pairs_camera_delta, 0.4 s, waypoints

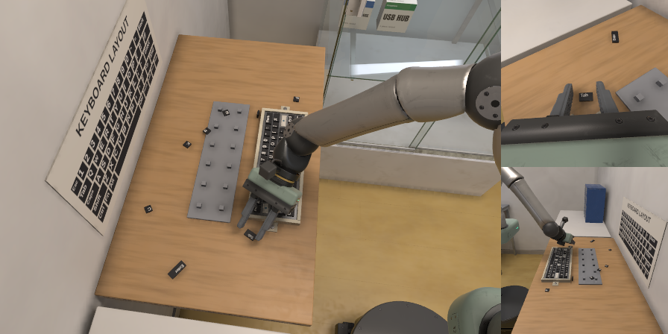R 2 131 805, -46 86 20, -81 -50 29, 37. Base. Camera 1652, -1 -49 -87

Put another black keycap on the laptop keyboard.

position x=+0 y=+9 z=+17 rotation rx=+0.0 ry=+0.7 rz=+1.3 | base forward=+0 left=+0 turn_left=+0.0
